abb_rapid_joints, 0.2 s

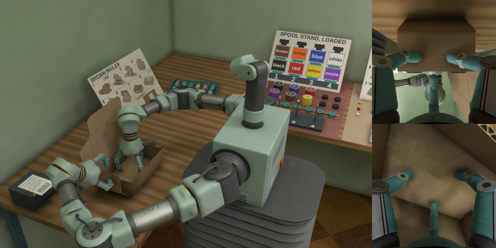R joints 81 15 -84 89 -136 114 127, 506 -18 818, 0 1 -100, 1 100 1, 84, tips 0 -50 147, 43 25 147, -43 25 147. L joints 77 56 -73 96 -77 78 39, 501 171 927, 0 -78 -62, 87 31 -39, 51, tips 0 34 138, 29 -17 139, -28 -17 138. Torso joints 267. Base. Camera -235 1002 1817, 37 -76 -54, -90 -43 -1
T_ROB_R: MoveAbsJ [81.4,14.6,-83.7,89.2,-136.0,114.2,126.6], vmax, fine, tool0;
T_ROB_R: g_MoveTo 84.2;
T_ROB_R: Set_thumb [0.0,-50.2,146.9];
T_ROB_R: Set_index [43.3,25.2,147.0];
T_ROB_R: Set_middle [-43.2,25.2,146.8];
T_ROB_L: MoveAbsJ [76.6,56.0,-72.8,95.9,-76.6,77.8,39.1], vmax, fine, tool0;
T_ROB_L: g_MoveTo 51.1;
T_ROB_L: Set_thumb [0.0,33.7,138.0];
T_ROB_L: Set_index [29.3,-16.7,139.2];
T_ROB_L: Set_middle [-28.4,-16.9,138.1];
Set_torso [266.5];
Set_base [0.0,0.0,0.0];

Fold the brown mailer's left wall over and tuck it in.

T_ROB_R: MoveAbsJ [80.6,14.2,-84.5,88.9,-136.9,113.6,127.1], vmax, fine, tool0;
T_ROB_R: g_MoveTo 91.1;
T_ROB_R: Set_thumb [0.0,-50.0,147.0];
T_ROB_R: Set_index [46.3,30.2,147.9];
T_ROB_R: Set_middle [-48.7,28.2,147.6];
T_ROB_L: MoveAbsJ [80.4,60.3,-76.2,90.4,-81.1,88.4,29.4], vmax, fine, tool0;
T_ROB_L: g_MoveTo 0.0;
T_ROB_L: Set_thumb [0.0,12.5,127.7];
T_ROB_L: Set_index [2.4,-1.2,124.2];
T_ROB_L: Set_middle [-3.0,-1.3,122.7];
Set_base [0.0,0.1,0.0];
